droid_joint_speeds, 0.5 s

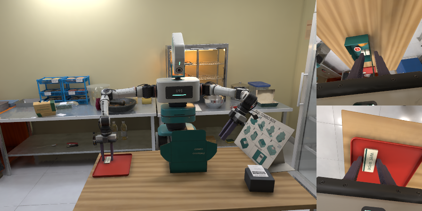R joints 90 86 -112 96 86 -58 11, 407 -521 18, 17 0 -99, 0 100 0, 48. L joints 91 36 -81 55 117 -88 -72, 595 194 231, -2 -55 -84, 100 -3 0, 33. Torso joints 392. Base. Camera 1769 -197 768, -96 2 -27, 3 100 -3

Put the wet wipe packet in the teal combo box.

[0.00, 0.00, 0.00, 0.00, 0.00, 0.00, 0.00, 0.68, 0.00, 0.00, 0.00, 0.00, 0.00, 0.00, 0.00, 0.74, 0.000, 0.000, 0.000, 0.000]
